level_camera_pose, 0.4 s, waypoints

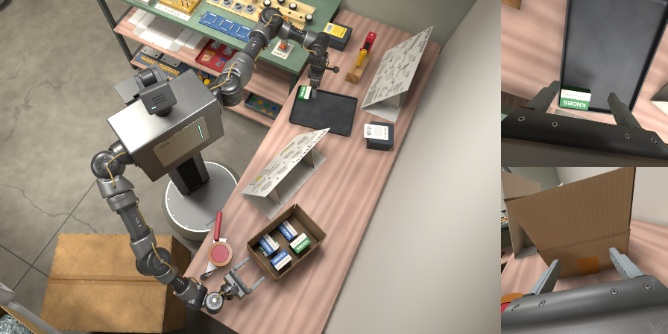R -16 1478 152, 75 23 62, 64 0 -77, 90. L 305 1447 1035, 11 99 -5, -33 -1 -94, 91. Base. Camera 2342, -2 92 38, 100 2 0
R496869288575523562564500423090 L576862509511599495467499406091 B500500500

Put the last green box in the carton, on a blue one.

R496869288575523562564500423091 L566867515500600500471500404091
